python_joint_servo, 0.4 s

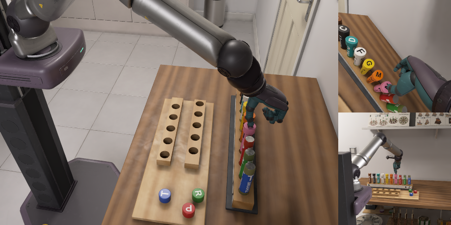R joints 21 59 4 55 30 40 -59, 749 -143 157, 0 -1 -100, 93 36 0, 28, tips 15 17 124, 15 77 126, 7 43 74, -10 40 66, -21 39 59. Torso joints 776. Base. Camera 613 -753 685, -14 74 -65, 98 18 -1
arm.servo_j([0.358, 1.036, 0.078, 0.965, 0.523, 0.694, -1.034])
arm.gripper.move(0.028)
arm.move_thumb(0.015, 0.017, 0.124)
arm.move_index(0.015, 0.077, 0.126)
arm.move_middle(0.007, 0.043, 0.074)
arm.move_ring(-0.010, 0.040, 0.066)
arm.move_little(-0.021, 0.039, 0.059)
torso.move(0.776)
base.move(0.000, 0.000, 0.000)

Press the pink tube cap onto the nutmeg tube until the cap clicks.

arm.servo_j([0.369, 1.064, 0.096, 0.979, 0.534, 0.663, -1.062])
arm.move_ring(-0.010, 0.040, 0.065)
torso.move(0.775)
